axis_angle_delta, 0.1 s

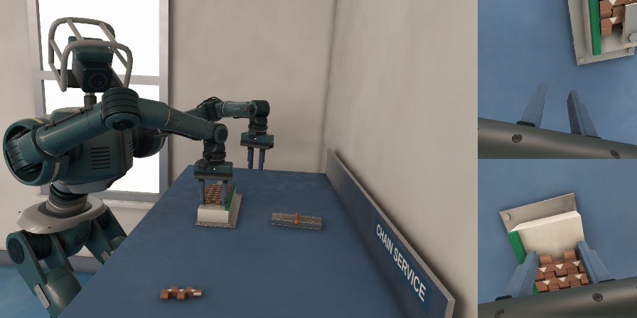R 423 94 59, 0 1 -100, -93 -37 0, 55. L 441 368 113, 0 0 -100, -100 4 0, 30. Base. Camera 968 -861 446, -42 88 -23, 89 45 5

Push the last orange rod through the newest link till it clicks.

right position: 0.0 -0.4 2.0; rotation: 0.00 0.00 -1.00 0.5
left position: 2.6 -1.9 -0.5; rotation: -0.76 -0.05 0.65 3.8
base: 0.0 0.0 0.0
